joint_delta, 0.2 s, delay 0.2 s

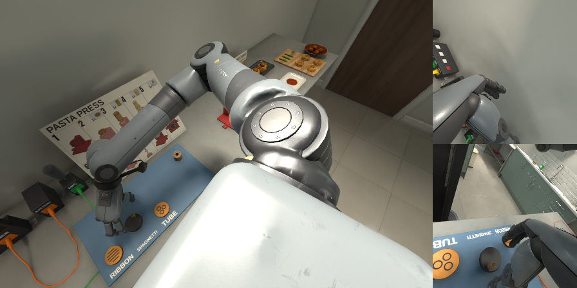R joints 65 52 -86 116 97 -47 -54, 403 -16 96, 5 -3 -100, -48 88 -5, 74, tips 17 1 124, 28 92 125, 6 92 125, -13 40 67. L joints -18 50 37 127 -88 47 -94, 475 281 495, 50 -87 4, -82 -45 36, 96, tips 17 13 122, 29 -106 123, 6 -107 125, -18 -107 121. Torso joints 758. Base. Head -56 55. Camera 90 -60 682, 32 -47 -82, -83 -56 0

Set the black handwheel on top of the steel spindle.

R489472501466545499443499t500501500i500500500m500499500r500500499 L499499499500500499498500 T501 B500500500 E501500
